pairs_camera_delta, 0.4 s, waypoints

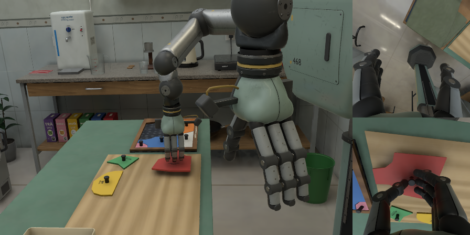R -8 127 1227, 4 95 32, 10 31 -94, 13, tips 0 -15 144, 23 13 146, 0 16 147, -23 12 146. L 118 79 537, 4 95 32, -39 -28 88, 126, tips 0 76 145, 23 -74 147, 0 -74 147, -23 -74 147. Base. Camera 570, -4 -94 -33

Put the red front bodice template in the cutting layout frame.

R: position x=-1 y=-22 z=-8 rotation rx=+0.2 ry=+0.5 rz=-0.8 grip=-13 thumb thumb_x=+0 thumb_y=+4 thumb_z=+0 index index_x=+0 index_y=-1 index_z=+0 middle middle_x=+0 middle_y=-4 middle_z=-1 ring ring_x=+0 ring_y=-1 ring_z=+0 | L: position x=+0 y=-1 z=+0 rotation rx=+0.1 ry=+0.0 rz=+0.0 | base forward=+0 left=+0 turn_left=+0.0
